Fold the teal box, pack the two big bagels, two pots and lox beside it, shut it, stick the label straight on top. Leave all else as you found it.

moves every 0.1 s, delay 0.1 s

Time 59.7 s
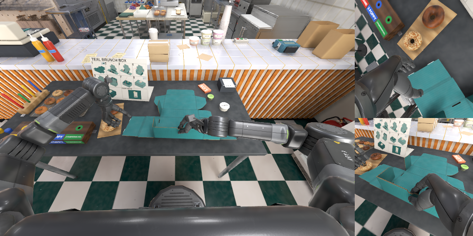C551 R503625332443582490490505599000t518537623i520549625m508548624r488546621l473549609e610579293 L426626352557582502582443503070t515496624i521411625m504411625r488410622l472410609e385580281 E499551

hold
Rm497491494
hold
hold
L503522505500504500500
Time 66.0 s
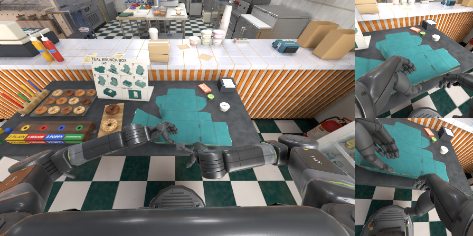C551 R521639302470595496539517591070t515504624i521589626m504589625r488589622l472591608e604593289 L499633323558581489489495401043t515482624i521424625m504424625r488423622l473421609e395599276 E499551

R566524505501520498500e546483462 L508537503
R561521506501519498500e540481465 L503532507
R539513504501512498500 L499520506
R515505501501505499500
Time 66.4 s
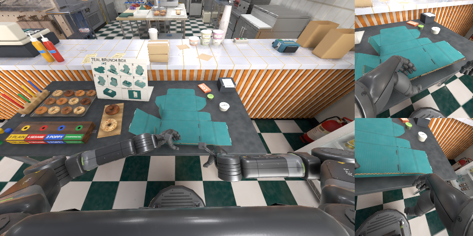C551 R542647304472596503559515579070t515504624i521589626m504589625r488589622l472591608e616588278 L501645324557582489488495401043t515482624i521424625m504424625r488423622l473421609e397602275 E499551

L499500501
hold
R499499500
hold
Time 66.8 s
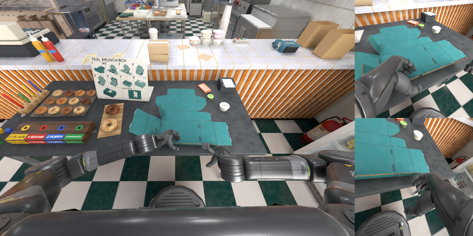C551 R544647305473596504561514578070t515504624i521589626m504589625r488589622l472591608e619587275 L501646325557582489488495401043t515482624i521424625m504424625r488423622l473421609e397603275 E499551

hold
R499499501
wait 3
L500499501t500496500i500505500m500505500r500505500l500504500
hold
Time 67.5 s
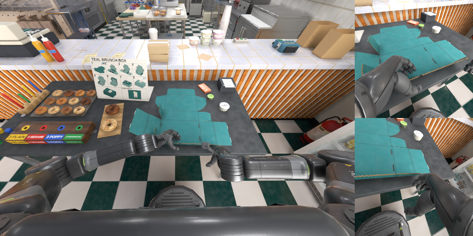C551 R544647305473596504561514578070t515504624i521589626m504589625r488589622l472591608e619587275 L501646325557582489488495401043t515482624i521424625m504424625r488423622l473421609e397603275 E499551

L500499502i500505500m500505500r500505500l500504500
L499499502t500497500i500505500m500505500r500505500l500504500
L499499503t500497500i500504500m500505500r500505500l500504500
Li500505500m500505500r500505500l500504500
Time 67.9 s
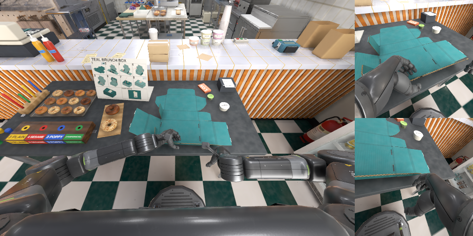C551 R544647305473596504561514578070t515504624i521589626m504589625r488589622l472591608e619587275 L501645326557582489488495401032t515478624i521431625m504431625r488430622l473427609e397603276 E499551

L500500502t500497500i500505500m500505500r500505500l499505500
Lt499497500i500505500m500505500r500505500l499505500
Lt499497500i500505500m500505500r500505500l500505500
Lt500496500i500505500m500505500r500505500l500505500
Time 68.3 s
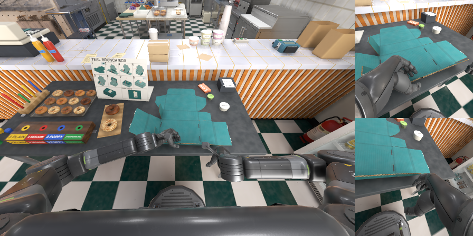C551 R544647305473596504561514578070t515504624i521589626m504589625r488589622l472591608e619587275 L501646326557582489488495401022t515474624i521437625m504437625r488436622l472433609e398603276 E499551

Lt500496500i500505500m500505500r500505500l500506500
Lt500496500i500505500m500505500r500505500l500505500
Lt500496500i500505500m500505500r500505500l500506500
Lt500496500i500505500m500505500r500505500l500506500
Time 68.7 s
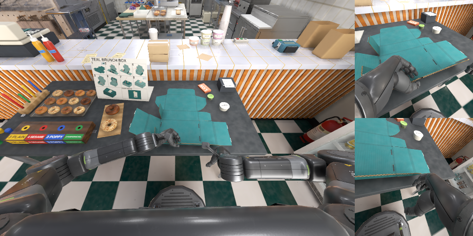C551 R544647305473596504561514578070t515504624i521589626m504589625r488589622l472591608e619587275 L501646326557582489488495401012t515470624i521443625m504444625r488442622l472440609e398603276 E499551

Lt500496500i500505500m500505500r500505500l500506500
Lt500494499i500503499m500501499r500506500l500506500
L500503501t502479492i499510495m500505497r500504498
L500507502500500501500t504465483i498516491m501509494r501507497
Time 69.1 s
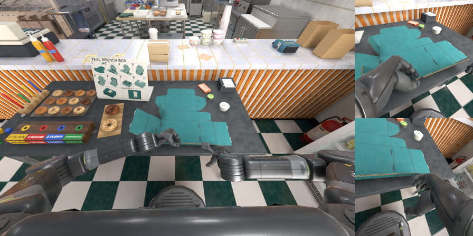C551 R544647305473596504561514578070t515504624i521589626m504589625r488589622l472591608e619587275 L501646327557582489488495401004t515467624i521449625m504447625r487446623l472447610e398603276 E499551

L499510503t505464481i499516491m501510494r501508496
R500500501 L499511503i497515492m501511494r501507497l501503499
R500500501 Lt504465482m500510496
L499511501t504465481i498516492r501505498
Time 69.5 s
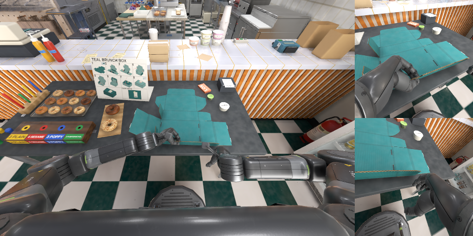C551 R544647305473596505561514578070t515504624i521589626m504589625r488589622l472591608e619587276 L501646329557582490488497401000t516463623i521452623m506449623r487448621l473449609e398603277 E499551

hold
hold
hold
R501502517502498499500 L499511504
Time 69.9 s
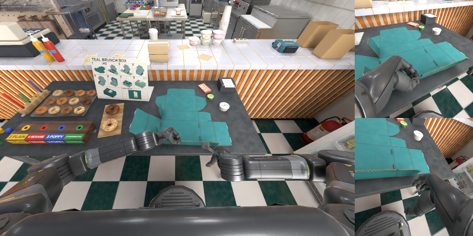C551 R544647305473596505561514578070t515504624i521589626m504589625r488589622l472591608e619587276 L501646329557581490488497401000t516463623i521452623m505449624r488448621l473450609e399603277 E499551

R502504534504496498500 L499511508
R502504543506492498500 L499511508
R501502543506487498500e502488507
R497501539507484500500e504487505
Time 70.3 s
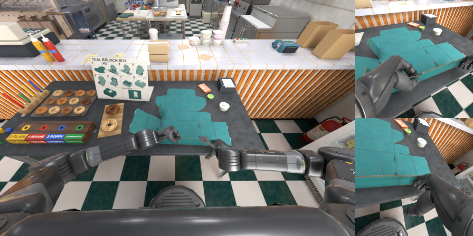C551 R544649319475596508552506585070t515504624i521589626m504589625r488589622l472591608e619584278 L501646332557581490488496401000t517462622i521451624m505450624r488450621l473451609e399602279 E499551

R490500535509482503500e503490503
R480500527508484507500e500497503
R472499519507488511500i500502500e496503504
R465500507505493513500
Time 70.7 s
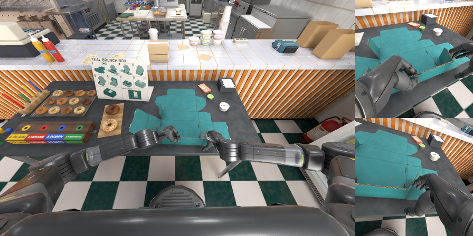C551 R539649330467594512534500594069t515504624i521588626m504589625r488589622l472591608e619582280 L501646332557581490488496401000t517462622i521450624m505450624r488450621l473451609e399602278 E499551

R462502495504497512500
R464503483503499509500i501501500
R470503476502500505500
R482502482
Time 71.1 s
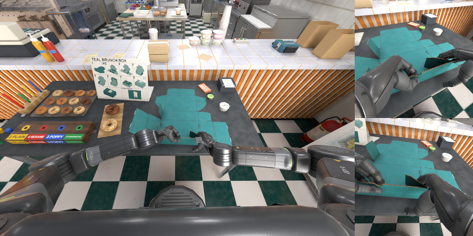C551 R523650325453587515530500595071t515504624i521591625m504590625r488589622l472591608e614591280 L501646331557581490488496401000t517462622i521450624m505450624r488450621l473451609e399602278 E499551

R494497493500501501500
R506480507500503501500i500499500e505488504
R516461517499507500500m500499500e511478506
R526453524498515500500e512475507
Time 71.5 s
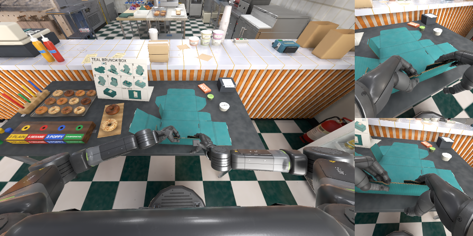C551 R524642326453586517534500594071t515504624i521590626m504590626r488590622l472592608e615588281 L501646331557581490488496401000t517462622i521450624m505450624r488450621l473451609e399602278 E499551

R532457527496521501500i500499500e509478506
R535467534490524505500e508478506
R537476541483525509500e507477506
R539482548477525513500e506477506
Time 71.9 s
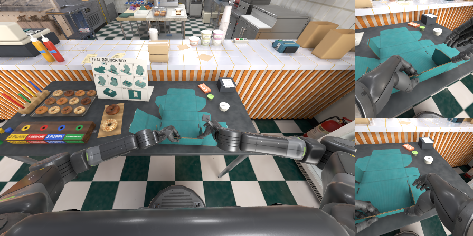C551 R538628339454586521561514578070t515504624i521589625m504589626r488590622l472591608e619579283 L501646332557581490488496401000t517462622i521450624m505450624r488450621l473451609e399602278 E499551

R540485552474525515500e502479509 L499509498
R537490553474524516500e495486514 L499496497
R533495555476524515500e486493521 L499481497
R523503554479523512500e476498529 L500467498
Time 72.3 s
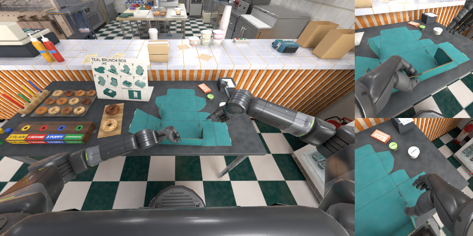C551 R551624357442581510574547547070t515504624i521589625m504589626r488590622l472591608e618573286 L501645330556582489488495401000t516462622i521450624m505449625r488449621l473451609e399602278 E499551

R515511553482521509500 L499461498
R510515548485518506500 L499465497
R508515543487516504500 L499469497
R508514539488515503500 L500472497e497488509
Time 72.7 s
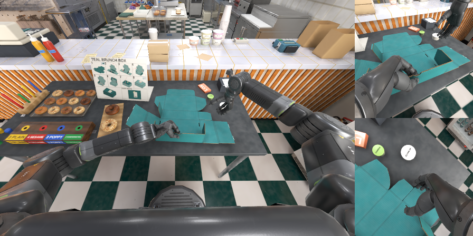C551 R557629380434575507575565509070t515504624i521589625m504589626r488590622l472591608e602574301 L501629329556582489489495401000t516461622i521449624m505449625r488450621l473451609e397597281 E499551

R506510527492511502500 L500480497e498490508
R503504512497506501500 L500490498
Lt504467482i498519490m500509494
hold
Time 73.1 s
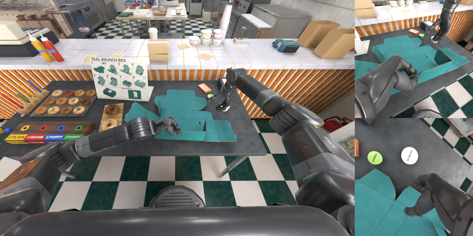C551 R558632387433574508574567497070t515504624i521589626m504589626r488590622l472591608e593573307 L501625329556582489488495401000t516461622i521449624m505449625r488450621l473451609e397594283 E499551

hold
hold
R500500499 L499499500
hold
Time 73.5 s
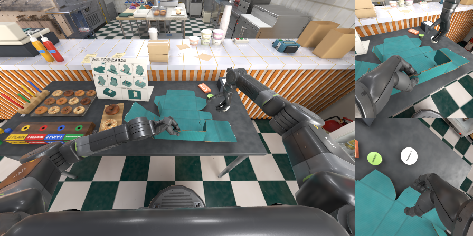C551 R558632387433574508574567497070t515504624i521589626m504589626r488590622l472591608e593573307 L501625329556582489488495401000t516461622i520449624m505449624r488450621l473451609e396594283 E499551

R500500498 L499499499
hold
hold
hold
R497523496
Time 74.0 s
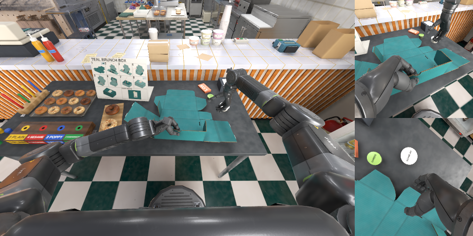C551 R558632387433574508574567497070t515504624i521589626m504589626r488590622l472591608e593574307 L501625329556582489488495401000t516461622i520449624m505449624r488450621l473451609e396594283 E499551

R494545493500499500500
R490550493
R488533498
R481517500
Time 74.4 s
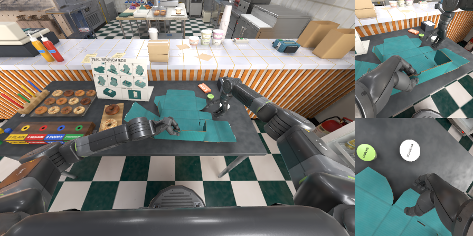C551 R556648385433574507574567497070t515504624i521589626m504589626r488590622l472591608e589581306 L501625329556582489488495401000t516461622i520449624m505449624r488450621l473451609e396594283 E499551

R476505500 L499502499
R481498499 L499515497
R491496499 L499529496
R497495499 L499538494
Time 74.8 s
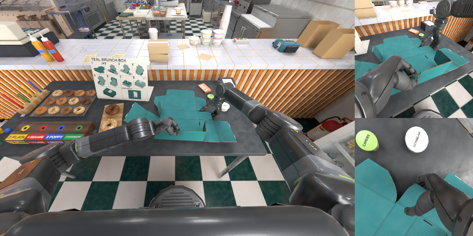C551 R549650385433574508574567497070t515504624i521590625m504589626r488590622l472591608e585582307 L501628328556582489488495401000t516461622i520449624m505449624r488450621l473451609e397597281 E499551

R497494499 L500539494
R498494499 L499539494
R496492499 L499536495e503511489
R489483498501501500500 L499524496
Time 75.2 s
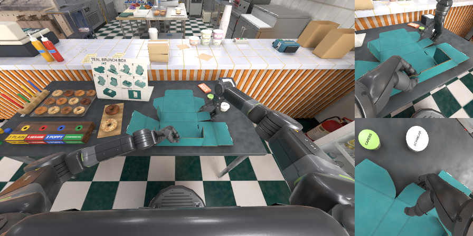C551 R548649385433574508574567497070t515504624i521590625m504589626r488590622l473592608e585581307 L501644327556582489488495401000t516461622i520449624m505449624r488450621l473451609e398603275 E499551

R479473498502502499500e504489503 L499512497
R470472499503503498500
R463477500504504497500
R458487500505504494500r499500500
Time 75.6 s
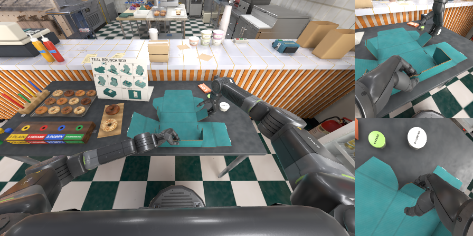C551 R539639385435575512575566497070t515504624i521590625m504590625r488590622l473592608e585578310 L501646327557581490488497401000t517461622i520450624m505450623r488451620l473451609e397603276 E499551

R455497501505504490500
R455509501505504488500
R456519501505504486500
R463529501505504486500r501500500
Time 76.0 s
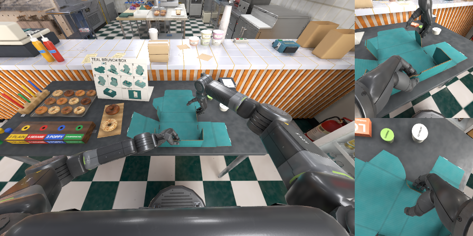C551 R522640386447582521584555497070t515504624i521589626m504590625r487590622l473591608e570579314 L501646327557581490488497401000t517461622i520450624m505450623r488451620l473451609e398603276 E499551

R470532500505503487500
R482523500503502492500
R496506499e492498500
R516478497
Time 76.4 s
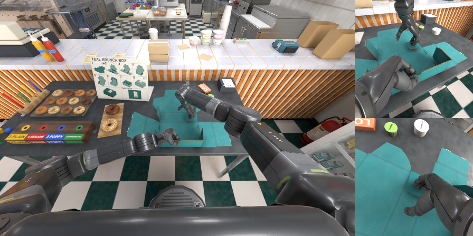C551 R512650386461588527591542497070t515504624i521589626m504589626r488590622l473591608e556581314 L501646327558581490488497401000t517461622i520450624m505450623r488451620l473451609e398603276 E499551

R532455492499499501500r499500500
R547446487497498503500
R554452481495497505500
R560462477493496507500e569485483
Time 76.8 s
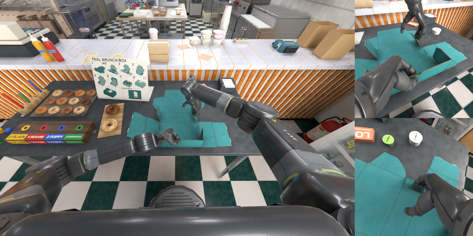C551 R525634382458587525590544497070t515504624i521589626m504589626r487590622l473591608e578575313 L501646327557581490488497401000t517461622i520450624m505450623r488451620l473451609e398603276 E499551

R563471473492495507500e567486477
R564483466492495507500e565491469
R563494461492496506500e560497462 L499509498
R563501458493496505500e556496457 L499496499
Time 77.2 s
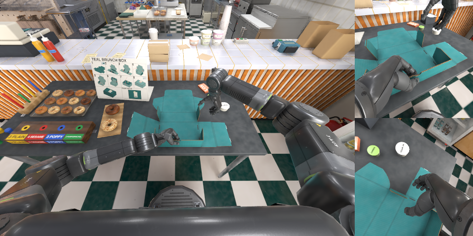C551 R549625370450585514586551497070t515504624i521589626m504589626r487590622l473591608e604571302 L501646327557581490488497401000t517461622i520450624m505450623r488451620l473451609e398603276 E499551

R562503458494496504500e552493453 L499480500
R561504457495496504500 L500465502
R556503459495497504500 L500457503
R536501472 L499458502
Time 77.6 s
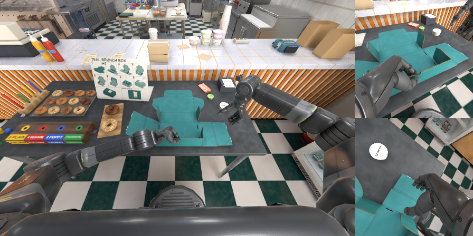C551 R573627353444583505583556497070t515504624i521589626m504589626r487590622l473591608e623568282 L501637327556582489488495401000t517461622i520449624m505449624r488450621l473451609e396599279 E499551

R513499488498499501500 L499461501
L498475501
R498499501 Le499493506
L499498500
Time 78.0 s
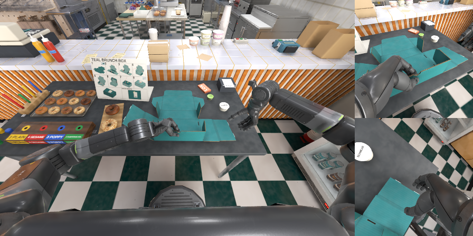C551 R579627348443582502582558497070t515504624i521589626m504589626r487590622l473591608e625568279 L500625328556582489488495401000t517461622i520449625m505449624r488451620l473451609e396595282 E499551

hold
hold
hold
hold
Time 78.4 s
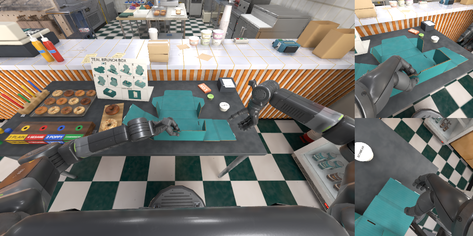C551 R580627348443582502582557497070t515504624i521589626m504589626r487590622l473591608e625567279 L501625328556582489488495401000t517461622i520449625m505449624r488451620l473451609e396594283 E499551

R498498499
hold
hold
hold
R496525503500498500500
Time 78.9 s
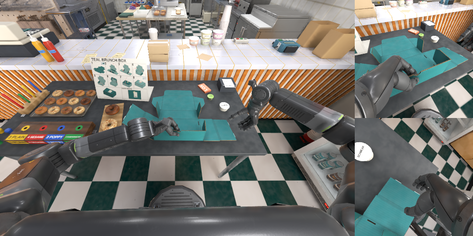C551 R579627348443582502582557497070t515504624i521589626m504589626r487590622l473591608e625567279 L501625328556582489488495401000t517461622i520449625m505449624r488451620l473451609e396594283 E499551

R493548507500496500500
R489552506
R486534503
R479517500e491507509
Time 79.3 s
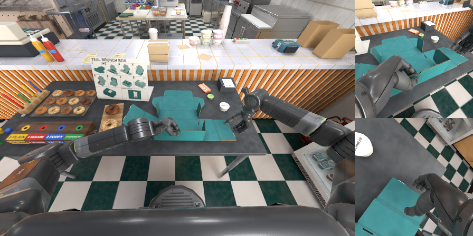C551 R576642350442582499582558500070t515504624i521589626m504589626r487590622l473591608e620575282 L501625328556582489488495401000t517461622i520449625m505449624r488451620l473451609e396594283 E499551

R474505498 L499501498
R479497499 L499514497
R489495499 L498529495
R494494499 L499538494
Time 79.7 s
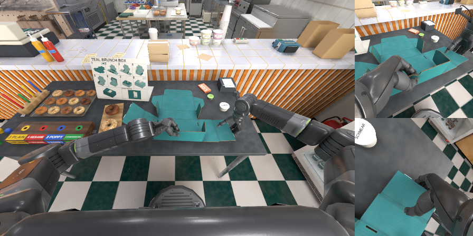C551 R569645350443582500582557500070t515504624i521589626m504589626r487590622l473593608e618576285 L500628328556582489488495401000t517461622i520449625m505449624r488451620l473451609e396597281 E499551

R495494499 L500539494
R495494499 L501540494
R494492499501500500500l499497501 L500538494e504513488
R488481497505499499500 L500525496t505468482i499520489e502507493
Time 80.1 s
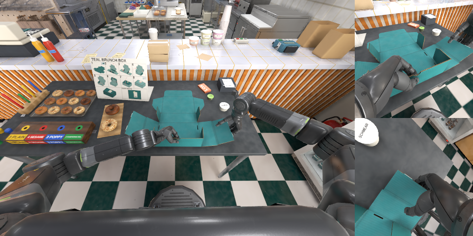C551 R567643350443582500582557500070t515504624i521589626m504589626r487590622l473593608e618575286 L500644326556582489488495401000t517461622i520449625m505449624r488450621l473451609e397603275 E499551

R482468496509498497500
R476463494512496495500l499497501
R472464494514494495500l499496501 L499511497t503467482i498519490m500508496
R469468494515491494500l500496501
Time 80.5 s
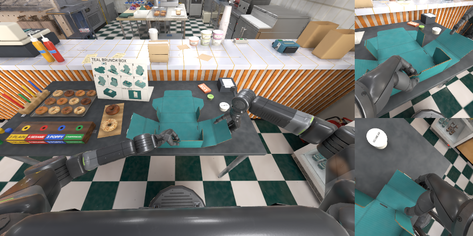C551 R561633349446584507584554509070t515504624i521589625m504589626r487590622l473591608e619573286 L501646326557581490488496401000t518461622i521449624m505450623r488451620l473451609e397603275 E499551

R466472493516488494500l500499500
R464478493514485494500l500503499
R462482494512483495500l500504499
R460487495511482496500i499498500e486500516
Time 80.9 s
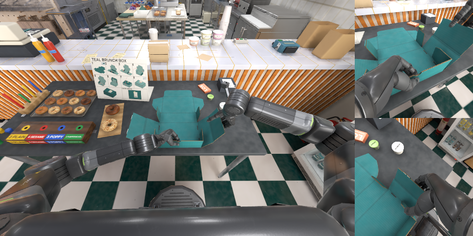C551 R548622347451585517584543532071t515504624i521591625m504589626r487590622l472589609e617572289 L501646326557581490488496401000t518461622i522449624m504450624r488451620l473451609e397603275 E499551

R460491495510483497500i499497500
R459496495509484497500
R458502496508485497500i500497500
R457508497507487498500
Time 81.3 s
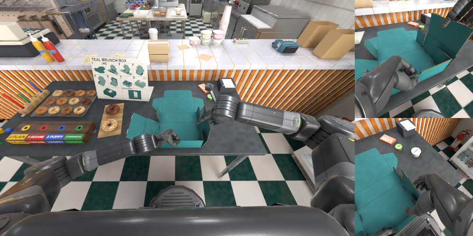C551 R530618344451585518574530559070t515504624i520590625m504589626r487590622l472592608e608574297 L501646326557581490488496401000t518461622i522449624m504450624r488451620l473451609e397603275 E499551

R464509498506490499500e477510514
R496495497503494499500e502494501
R529477497
R543464498501498499500
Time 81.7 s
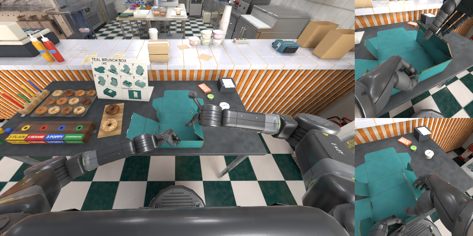C551 R523618342451586517568524570070t515504624i520590625m504590626r487590622l472592608e608573298 L501646326558581490488496401000t518461622i522449624m504450624r488451620l473451609e398603275 E499551

R537463501502495497500i501498501
R524475508505487492500
R515492515509480487500i500501500
R511505519511475483500
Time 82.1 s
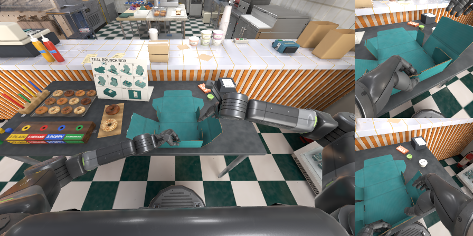C551 R535606344456588516560516578069t515504624i521587626m504589626r487590622l472592608e617566292 L500646326557581490488497401000t518461622i522449624m504450624r488451620l473451609e397603276 E499551

R511510522512474482500e509495491
R511512523513473481500i500501500e508494492
R511511522512474482500
R507508514508483488500
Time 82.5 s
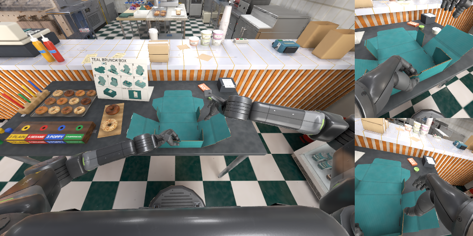C551 R540611352473594519528489595070t515504624i521589626m504589626r487590622l472592608e620564288 L501646326557581490488496401000t518461622i522449624m504450624r488451620l473451609e397603275 E499551

R503503506
hold
R500500501500500500500
hold
hold
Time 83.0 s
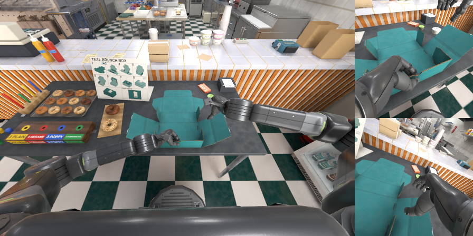C551 R542612355478595521517482597070t515504624i521589626m504589626r487590622l472592608e621564288 L501646326557581490488496401000t518461622i522449624m504450624r488451620l473451609e397603275 E499551

R506501507486500497500t500506500i500495500m500494500r500494500l500492501
R510502512473498494500t500511500i500490500m500489500r500489500l500486501
R508501516475489492500t500512500i500489500m500488500r500488500l500487500
R503503516484478491500t500511500i500489500m500488500r500488500l500489500
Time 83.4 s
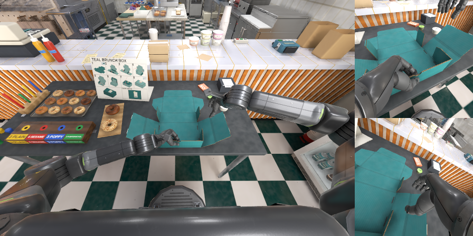C551 R545613358484599495511507599052t515513624i521580626m504580626r487580622l473579609e617559293 L501646326557581490488496401000t518461622i522449624m504450624r488451620l473451609e397603275 E499551

R500505516493468491500t500510500i500489500m500493500r500490500l500495500
R498505515498462491500t500508500i500494500m500494500r500495500l500496500e491495510
R498505515501460492500t500503500i500495500m500496500r500496500e492494509
R498505515501460492500t500499500i500498500m500499500
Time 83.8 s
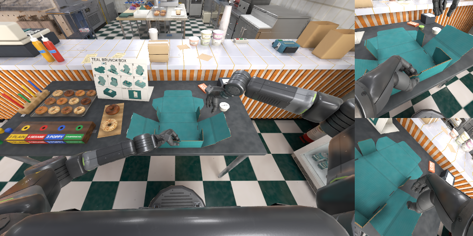C551 R545615363502599486465514593033t515523624i521571626m504571626r487571622l473573609e613557297 L501646326557581490488496401000t518461622i522449624m504450624r488451620l473451609e397603275 E499551

R498506515501459492500t500506499i500495499m500497499
R497506515501459492500t500502500i500499500m500499500
R497506515502459492500i500501500
R497508514503459493500i500502500
